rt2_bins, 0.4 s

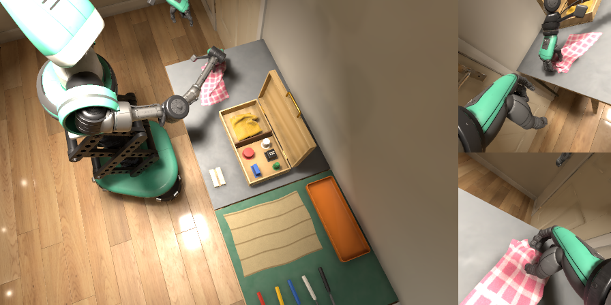R 572 108 19, 0 -1 -100, 21 98 -1, 44, tips 14 18 125, 24 76 126, 6 76 125, -10 40 66, -21 39 59. L 489 291 157, 0 0 -100, -82 58 0, 47, tips 15 -4 124, 15 -89 126, 6 -43 74, -10 -40 66, -22 -39 59. Base. Camera 311 -826 1230, 13 35 -93, 94 -34 0

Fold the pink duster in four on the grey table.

0 127 128 120 128 128 128 139 128 128 128 128 128 128 128 128 128 128 128 128 128 128 128 128 128 128 128 128 128 129 128 128 128 128 128 128 128 128 128 128 128 128 128 128 128 128 128 128
